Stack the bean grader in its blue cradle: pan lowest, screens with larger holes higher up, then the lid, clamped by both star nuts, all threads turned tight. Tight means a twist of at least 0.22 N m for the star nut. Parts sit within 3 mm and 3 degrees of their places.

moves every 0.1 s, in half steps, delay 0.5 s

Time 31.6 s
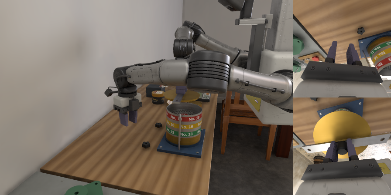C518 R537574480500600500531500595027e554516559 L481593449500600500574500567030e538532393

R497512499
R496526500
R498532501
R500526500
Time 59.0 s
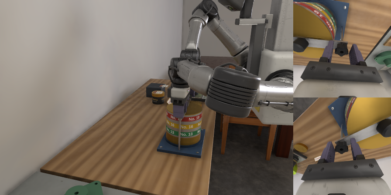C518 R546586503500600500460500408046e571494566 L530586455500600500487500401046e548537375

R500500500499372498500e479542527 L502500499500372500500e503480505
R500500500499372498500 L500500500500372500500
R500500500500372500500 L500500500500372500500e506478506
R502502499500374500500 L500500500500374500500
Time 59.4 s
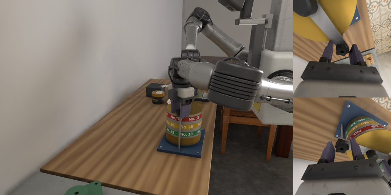C518 R546586503500600500536500407046e566502572 L530586455500600500561500420046e549534375

R502500499500374500500e486536516 L500500500500372500500
R500500500500372500500 L500500500500372500500
R500500500500372500500e487534513 L500500500500372500500e506478506
R500502500500372500500 L500500500500374500500
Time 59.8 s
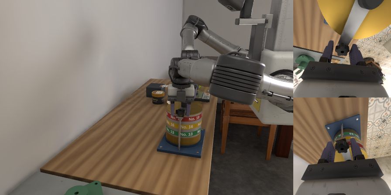C518 R546586503500600500598500482046e560514579 L531586455500600500600500509046e550530376

R500500500500372500500e489532509 L500500500500374500500e506476506
R500500500500372500500 L500500500500372500500
R501500502500374500500e490528506 L500500500500372500500e508474509
R501502502500374500500 L500500500500372500500
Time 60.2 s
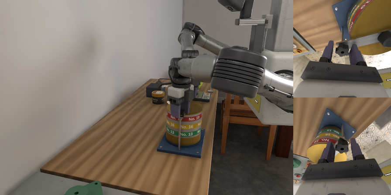C518 R546586503500600500583500556046e558519581 L531586455500600500564500577046e550528377

R500500500500372500460 L500498500501372502460
R500500500502372499460e491528501 L500500500501372502460e508476509
R500500500500380500460 L500500500500382500460
R500500500500422500460 L500500500500422500500
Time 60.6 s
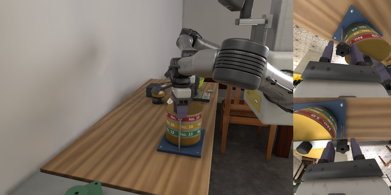C518 R546586503500600500507500600046e555527583 L531587455500600500480500598046e552523378

R502502499500468500465 L500500500500468500500
L502500499500494500461
hold
hold
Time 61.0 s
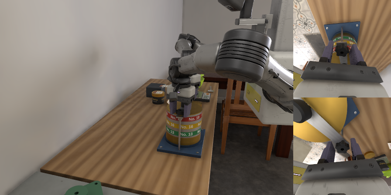C518 R546586503500600500420500559039e553534584 L531587455500600500406500535046e554517380

hold
hold
R502502499500552500500e504484500 L500500500500550500500
R502502499500602500500 L500500500500600500500e494518494
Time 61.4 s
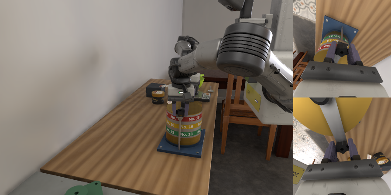C518 R546586503500600500408500538033e553535584 L531586455500600500401500511033e554516380

R500502500500626500500 L501500502500626500500
R500502500500626500500e508470495 L501500502500628500500
R500502500500628500500 L503500501500628500500
R500502500500628500500 L502500499500628500500e494520494
R500502500500628500500 L502500499500628500500
R500502500500628500500e513462490 L502500499500628500500
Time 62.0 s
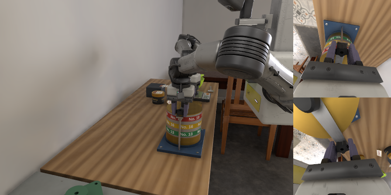C518 R546586503500600500433500575033e554531584 L530586455500600500415500553033e553519379

R500502500500628500500 L502500499500628500500e496520493
R500502500500628500500 L503500498500628500500
R500502500500628500500 L502500496499628498500e495518496
R500502500500628500500 L502500496499628498500
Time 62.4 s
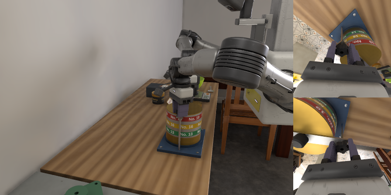C518 R546586503500600500505500600033e555527583 L530586455500600500477500597033e551523378

R500502500500628500500e515460483 L501500497500628500500e497516495
R500502500500628500500 L501500497500628500500
R500502500500628500500e520456478 L500500496500628500500
R502502499500628500500 L500500496500628500500
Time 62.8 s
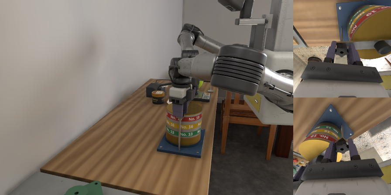C518 R546586503500600500587500548033e559518581 L531587455500600500571500571033e550528376

R502502499500628500500e522454472 L500500496500628500500e498514497
R502502499500628500500 L498500497500628500500
R500502500500628500500e527452464 L498500497500628500500
R500502500499628498500 L498500497500626500500e497514499
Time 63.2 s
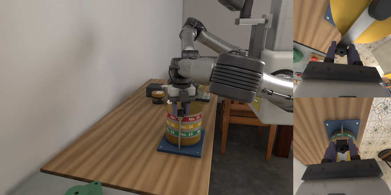C518 R546586503500600500596500472033e561512578 L531587455500600500600500500033e549531376

R502502499499628498500 L498500497500626500500
R502502499502626499500 L497500499500628500500e497512499
R500502500502626499500e536452444 L497502499500628500500
R500502500500620500513 L497502499500620500513
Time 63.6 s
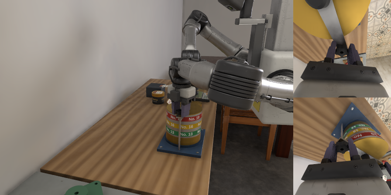C518 R546586503499600500527500404033e567500571 L531587455500600500553500415033e548536375

R500502500500584500500 L497500499500584500500
R500502500500540500500 L499500498500542500500
R500502500500508500500 L500500500500508500500
R500502500502484499500 L500502500500484500500
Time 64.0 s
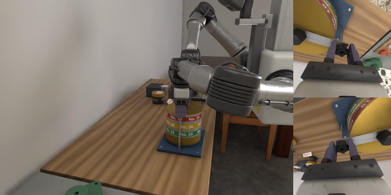C518 R546586503500600500442500418033e574491562 L531587455500600500467500406033e548538375

R502500499502442499500 L501500502500442500500e501492502
R501498497500400500500 L500500500500400500500
R500500500498376501500 L500500500500378500500e504482502
R500500500500372500500 L500500500500372500500
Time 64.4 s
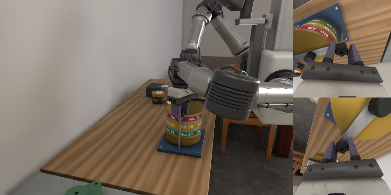C518 R546586503500600500410500456038e577487557 L531587454500600500425500433045e547540374

R500500500500374500500 L500500500498372501500
R499500498500374500500e471548540 L500500500500372500500e502484503
R500500500500372500500 L500500500500372500500
R500500500500372500500 L500500500500372500500e505480504
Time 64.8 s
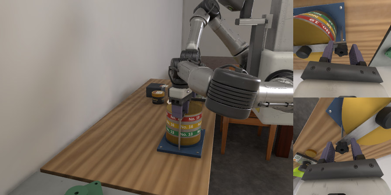C518 R546587503500600500432500427046e574491561 L531587455500600500455500411046e548539375

R500502500500372500500e478544528 L500500500500372500500
R500502500500372500500 L501500502500372500500
R502500499500374500500 L501500502500374500500
R502500499499374498500e484540520 L500500500500374500500e505482504
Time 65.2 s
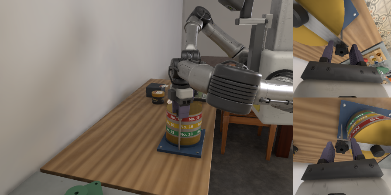C518 R546586503500600500515500401046e567501571 L531587455500600500541500409046e548536375

R500500500500372500500 L500498500500372500500
R500500500500372500500 L500500500500372500500
R500500500500372500500e484538512 L500500500500372500500e505480504
R500500500500374500500 L500500500500372500500
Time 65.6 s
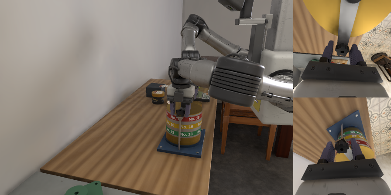C518 R546587503500600500592500460046e561512578 L531587455500600500599500487046e549532376

R500500500500372500500e489532509 L500500500500372500500e506476506
R500502500500372500500 L502502499500372500500
R500500500500372500500e490530506 L500500500500372500500e507476507
R500500500500374500500 L500500500500372500500
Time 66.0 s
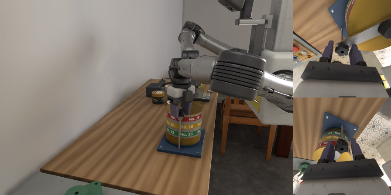C518 R546586503500600500588500547046e558520581 L531587455500600500572500569046e550528376

R500500500500372500500 L500498500500374500500
R502502499500372500460e492528503 L500500500500374500460e508476509
R502500499500372500460 L500500500500372500460
R500500500500382500460 L500500500500380500460
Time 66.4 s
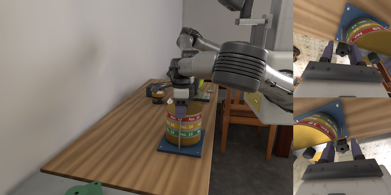C518 R546586503500600500529500596046e556526583 L531587455500600500502500600046e551525377

R500500500500422500460 L500500500500422500500
R501500497500468500500 L502500499500468500500
L502498499500494500461
hold
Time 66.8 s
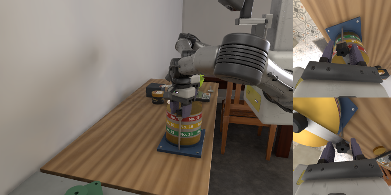C518 R546586503500600500443500582046e554532584 L531587455500600500423500564046e553520379

hold
hold
hold
hold
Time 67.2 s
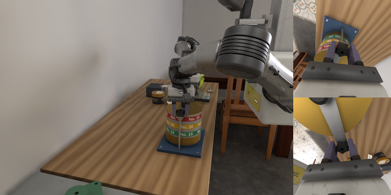C518 R546586503500600500408500539033e553536584 L531587455500600500401500512034e553517380

hold
hold
L501498497
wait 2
R501500497500546500500e503482498 L501498497500546500500e501502497
R501502497500590500500 L501498497500590500500
R501502497500614500500 L501498497500614500500
R499502498500616500500e507472496 L501498497500616500500e495522492
R499502498500616500500 L501498497500616500500
R499502498500616500500 L501498497500616500500
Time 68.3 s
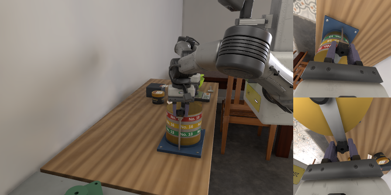C518 R546586503500600500412500548033e553535584 L531587455500600500402500522033e553517380

R499502498500616500500e507472493 L501498497500616500500e496518493
R499502498500616500500 L501498497500614500500
R499502498500616500500e511468491 L501498497500616500500
R499502498500614500500 L501498497500616500500e497516495
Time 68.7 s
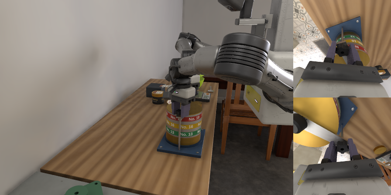C518 R546586503500600500464500593033e554531584 L531587455500600500440500580033e552521378

R500502500500614500500 L499498498500616500500
R500502500500616500500 L499498498500614500500
R500502500500616500500e514466489 L501498497500614500500e498516497
R500502500500616500500 L501498497500616500500
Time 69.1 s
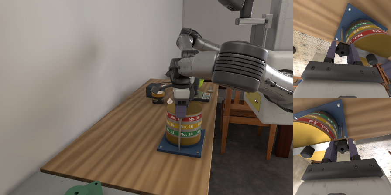C518 R546587503500600500552500585033e556524582 L531587455500600500526500597033e551526377

R500502500500616500500 L502498499499616498500
R500502500500616500500e515462483 L502498499499616498500e496512498
R500502500500614500500 L502498499500616500500
R502502499500610500500 L502498499500612500500
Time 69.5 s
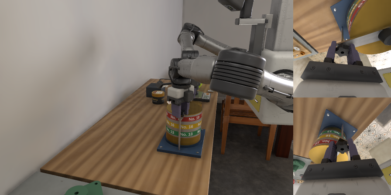C518 R546587503500600500598500521033e559517580 L531587455500600500588500548033e550530376

R502502499500592500500e517468482 L502498499499592498500e494510499
R502502499500570500500 L501498497499570498500
R502502499500556500500 L501498497500556500500
R502502499500554500500 L501498497500554500500
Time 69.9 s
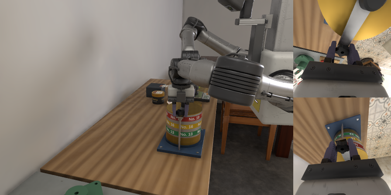C518 R546587503500600500583500444033e562510577 L531587455500600500595500469033e549533375

R502502499500554500500 L501498497499554498500e498502501
R502502499500554500500 L501498497500554500500
R502502499500552500500 L501498497500554500500
R502502499500552500500e514478482 L501498497500554500500
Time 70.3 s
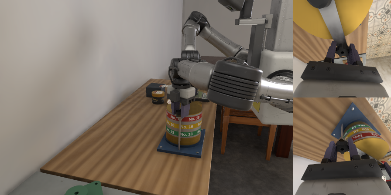C518 R546587503500600500545500411033e564505574 L531587455500600500568500427033e549534375

R502500499500554500500 L501498497500556500500
R502500499500556500500 L501498497498556501500e500500500
R502500499500556500500 L501498497498556501500
R502500499500554500500 L501498497500552500500
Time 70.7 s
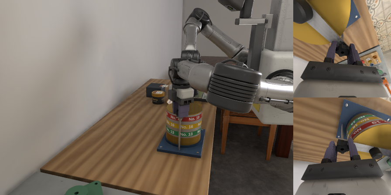C518 R546587503500600500509500400033e566501572 L531587455500600500536500407033e548536375

R500500500500542500500 L501498497500542500500
R500500500500530500500 L501498497500530500500
R498500501500522500500 L501498497500522500500
R501500502500520500500 L501498497500520500500
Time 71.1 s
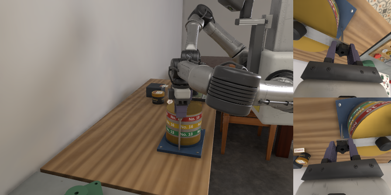C518 R546587503500600500468500405034e570496568 L531587455500600500494500400033e548537375

R501500502500518500500 L501498497500520500500
R501500502502518499500 L501498497498520501500
R501500502502518499500 L501498497498520501500
R501500502500520500500 L501498497500522500500
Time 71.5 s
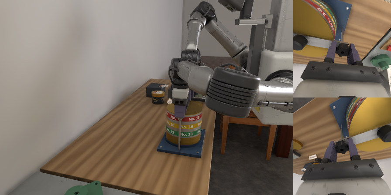C518 R546587503500600500447500415033e571494565 L531587455500600500472500404033e548538375

R501500502500520500500 L501498497499522498500
R503500501500522500500 L501498497499520498500e501494502
R503500501500522500500 L500498500500520500500
R503500501500520500500 L500498500500520500500
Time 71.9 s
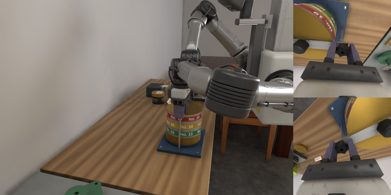C518 R546587503500600500438500422032e572493564 L531587455500600500460500408033e547539375

L502498499500520500500
R501500502502508499500 L500498500500520500500
L500498500500522500500
L500498500500522500500
